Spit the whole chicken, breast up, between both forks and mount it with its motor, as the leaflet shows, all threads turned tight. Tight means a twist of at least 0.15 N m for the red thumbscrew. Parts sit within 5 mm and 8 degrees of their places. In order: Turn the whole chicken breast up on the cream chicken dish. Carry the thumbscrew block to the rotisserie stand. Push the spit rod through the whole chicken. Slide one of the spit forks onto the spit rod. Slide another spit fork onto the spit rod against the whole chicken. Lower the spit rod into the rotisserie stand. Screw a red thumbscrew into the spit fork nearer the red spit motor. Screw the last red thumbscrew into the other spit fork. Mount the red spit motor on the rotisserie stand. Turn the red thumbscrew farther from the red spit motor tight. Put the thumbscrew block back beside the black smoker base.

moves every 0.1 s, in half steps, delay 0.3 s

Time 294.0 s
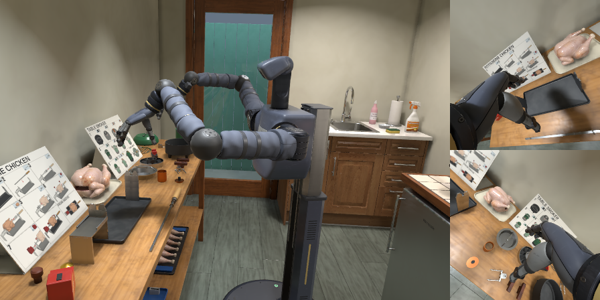C515 R432572653500600500401500484096t515488623i521606624m504606625r487607622l472604602e523530701 L422575535500600500599500516096t515512623i521394624m504394625r487393622l472396602e489560479

hold
R500496500 L500496500
R500484500e500486500 L500486500e500486500
R500470500e500470500 L500470500e500470500
R502458500e500458500 L502458500e500460500
R502448500e500454498 L502448500e500454502
R500450500e500454498 L502450500e500454502
R500458500e500458500 L500456500e500458500
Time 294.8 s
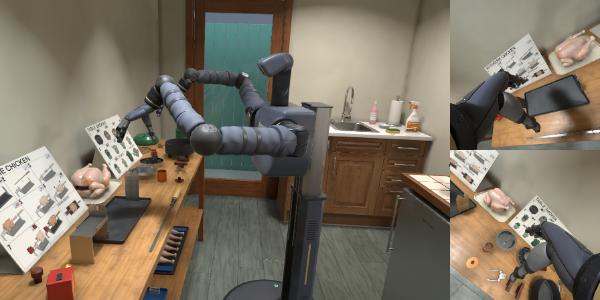C515 R432567653500600500401500484096t515488623i521606624m504606625r487607622l472604602e523527701 L422570535500600500599500516096t515512623i521394624m504394625r487393622l472396602e489557479

R500460500e500458500 L500458500e500458500
R500460500e500460500 L500460500e500458500
R502460500e500460500 L500462500e500460500
R502460500e500460500 L500460498e500460500
R500458500e500460500 L500458500e500460500
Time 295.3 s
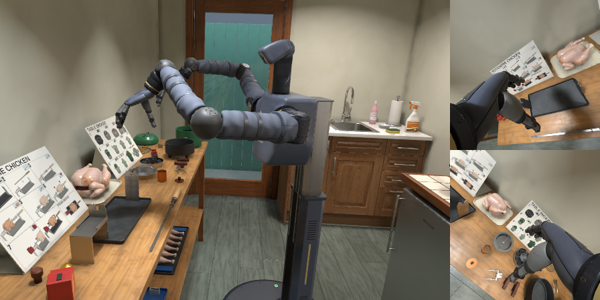C515 R432554653500600500401500484096t515488623i521606624m504606625r487607622l472604602e524514701 L422557536500600500599500516096t515512623i521394624m504394625r487393622l472396602e489544479

R500462500e500462500 L500460500e500460500
R500466498e500462500 L500464500e500464498
R500472500e498466502 L502472500e502468496
R500484500e498478502 L502486500e502480496
hold
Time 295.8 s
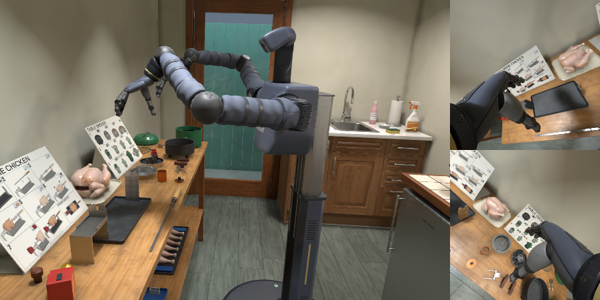C515 R432543653500600500401500484096t515488623i521606624m504606625r487607622l472604602e524503701 L422546536500600500599500516096t515512623i521394624m504394625r487393622l472396602e489533479

hold
hold
hold
hold
Lm500503500
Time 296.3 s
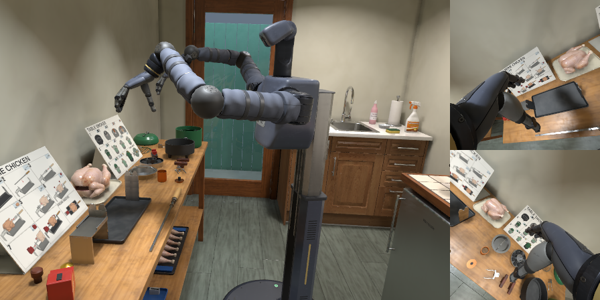C515 R432541653500600500401500484096t515488623i521606624m504606625r487607622l472604602e523499701 L422544535500600500599500516096t515512623i521394624m504394625r487393622l472396602e489529478

Li498500500m500520498r500513502l500503502
Li496500500m500547483r500540494l502524507
Li495500500m502555459r502561468l506556494
Lm502539454r503550450l507560465
Li498500500m502515468r502524457l504537454
Lr501505479l501509465
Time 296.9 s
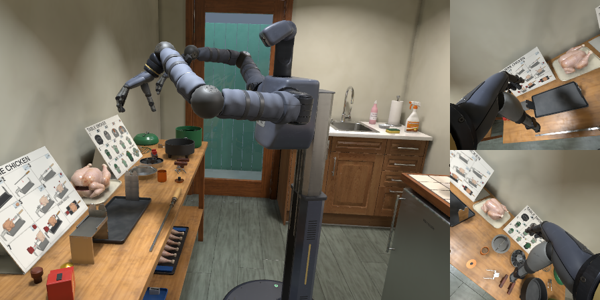C515 R432541653500600500401500484096t515488623i521606624m504606625r487607622l472604602e523499701 L422544536500600500599500516091t515512623i519394624m504418622r487411623l472403606e489529479

Lm500500496
Lr500500495l501499495
R502500498 Lr500499495
R503502494496502498500
R503502488488504497500
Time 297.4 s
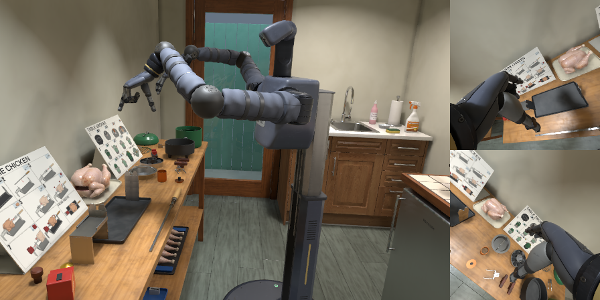C515 R432541653500600500401500484096t515488623i521606624m504606625r487607622l472604602e523499701 L422544536500600500599500516072t515512623i515395624m506456575r490461571l478461561e489529479

R506504481481506496500
R507504473475508493500e502502502
R509504467469510489500e502502502
R512500459463514488500e500508504
R513498454456518482500e501512506
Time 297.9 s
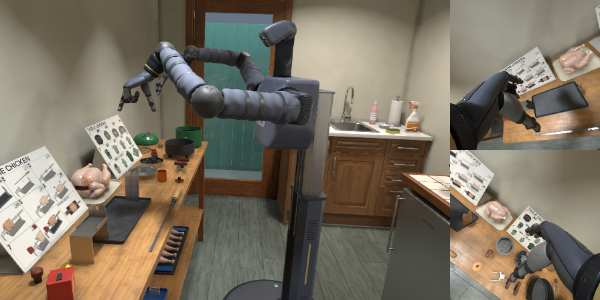C515 R433541650501600492401500487096t515488623i521606624m504606625r487607622l472604602e523500702 L422544535500600500599500516072t515512623i515394624m506456574r490460566l479461560e489529479

R513494450450520479500e501512506
R513490448443524476500e501516508
R511482447439526472500e501516508
R509472447434530467500e501518508
R505466451430532461500e501522510
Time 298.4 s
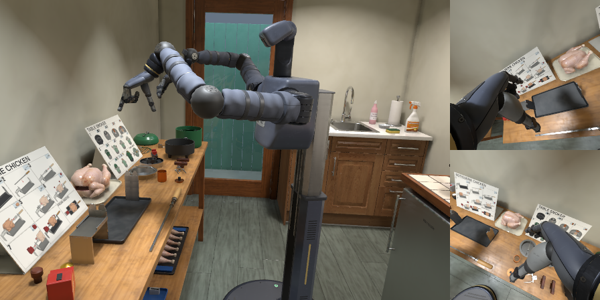C515 R436541637510588454401511500096t515488623i521606624m504606625r487607622l472604602e524502703 L422544535500600500599500516072t515512623i515394624m506456574r490460566l479461560e489529479

R500460458425534455500e503522510
R493454467422536450500e503522510
R486452477420538444500e503522510
R479452490417538438500e501526510
R472456503416538430500e501528510
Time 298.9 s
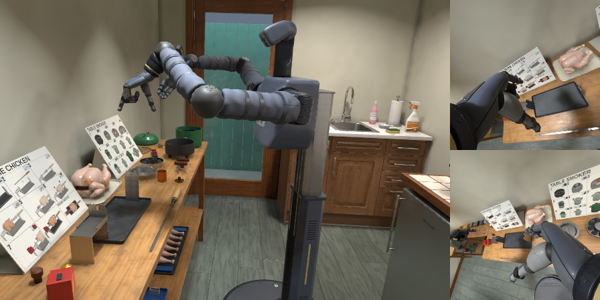C515 R437531621510537408412547509096t515488623i521606624m504606625r487607622l472604602e524507705 L422544535500600500599500516072t515512623i515394624m506456574r490460566l479461560e489529479

R463462516414538424500e501526508
R456476527411536421500e501526508
R454490537411536417500
R452508545411534413500
R455524549408532411500
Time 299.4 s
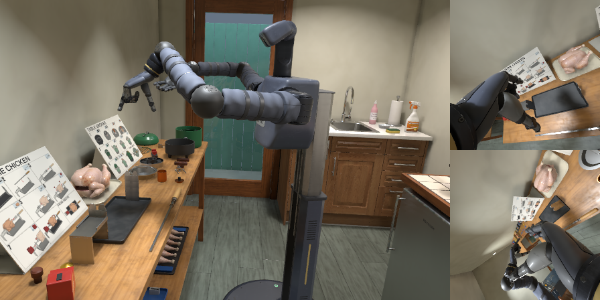C515 R429516620473463411454586478096t515488623i521606624m504606625r487607622l472604602e524513707 L422544536500600500599500516072t515512623i515394624m506456574r490460566l479461560e489529479

R461544548408530407500
R468562545408528405500
R476576539410528405500
R485590532410530403500
R497608530407536399500
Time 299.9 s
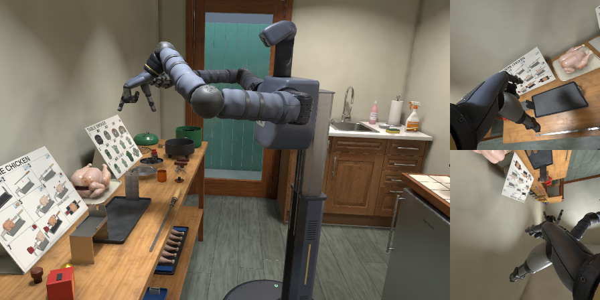C515 R414520635413458472501554416096t515488623i521606624m504606625r487607622l472604602e524521709 L422544536500600500599500516072t515512623i515394624m506456574r490460566l479461560e489529479

R507612529416540402500e503558506 Le502500500
R513602527435540416500e500568504 L500500500
R516586522455538434500e496566498
R518574518468536445500
R519562512475534452500
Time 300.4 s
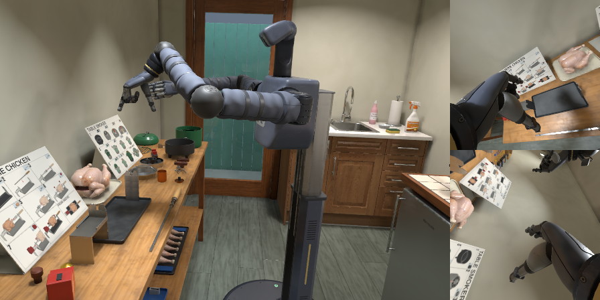C515 R411549646409540507480471406096t515488623i521606624m504606625r487607622l472604602e525531710 L422544535500600500599500516072t515512623i515394624m506456574r490460566l479461560e489529479

R523558508479530456500e489560489
R524552504482528458500e487558487
R526548497484526461500e484550486
R527542493484524463500e484544486
R527536491487522467500e484542484
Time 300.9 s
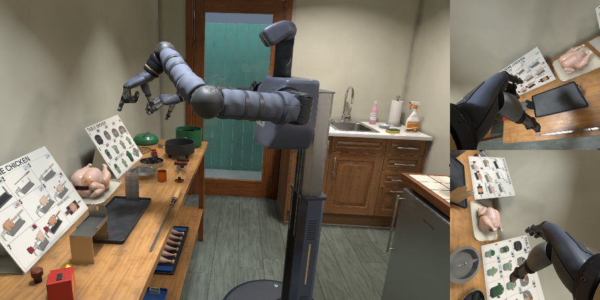C515 R418571650445583510435465432096t515488623i521606624m504606625r487607622l472604602e523549709 L422544535500600500599500516072t515512623i515394624m506456574r490460566l479461560e489529479

R527530489489520469500e484538484
R527524487491518473500e484534484
R525520487494516477500e484528486
R521518490494514479500e486524485
R517514492496510482500e489520487
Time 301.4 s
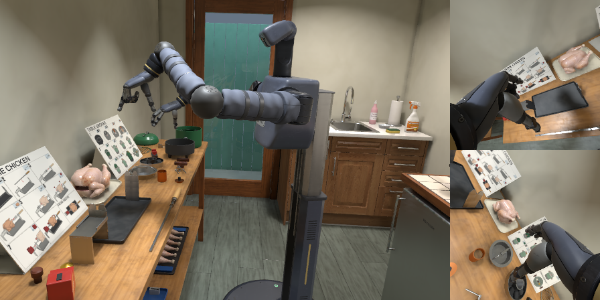C515 R426583648477597505413482453096t515488623i521606624m504606625r487607622l472604602e519561705 L422544535500600500599500516072t515512623i515394624m506456574r490460566l479461560e489529479

R515510492497508486500e489516489
R513508493497506488500e491512491
R510504495499506492500
R504502498
R502500498500500498500
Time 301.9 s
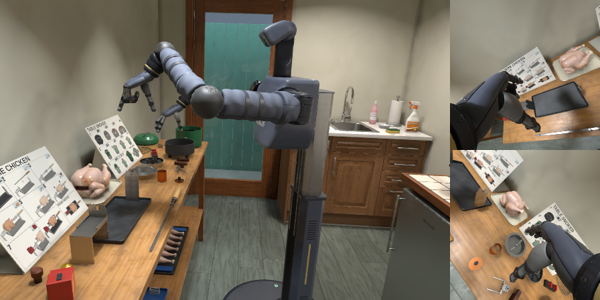C515 R433587645496600501406497465096t515488623i521606624m504606625r487607622l472604602e515567702 L422544535500600500599500516072t515512623i515394624m506456574r490460566l479461560e489529479

hold
R500500500
hold
hold
B498500495
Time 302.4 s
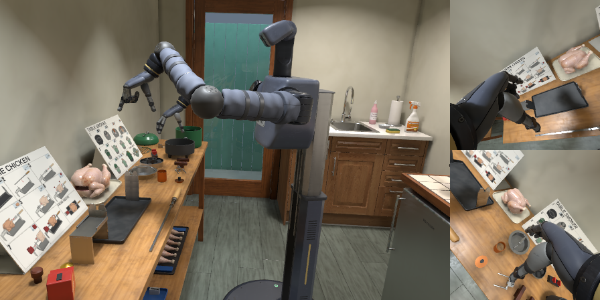C515 R434588644500600500406500467096t515488623i521606624m504606625r487607622l472604602e514568701 L422544535500600500599500516072t515512623i515394624m506456574r490460566l479461560e489529479

B493500485
B488500473
R507498505 L505496506 B483501461
L507496507 B479501451
B475501443
R502498502 L502498502 B472502437
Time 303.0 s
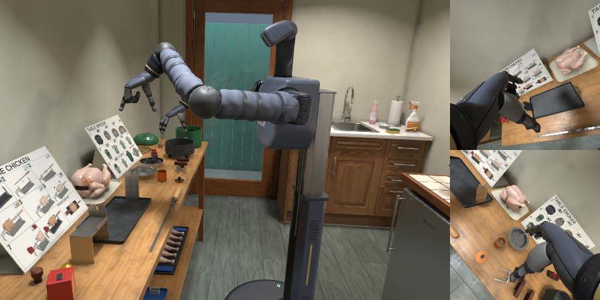C515 R439588650501600500404501471096t515488623i521606624m504606625r487607622l472604602e522568703 L422544541500600500599500512072t515512623i515394624m506456574r490460566l479461560e487529482

R502498500 B469502430
B468502427
L504498500 B467502425
R502498500500502502500 B466503423
B466503424
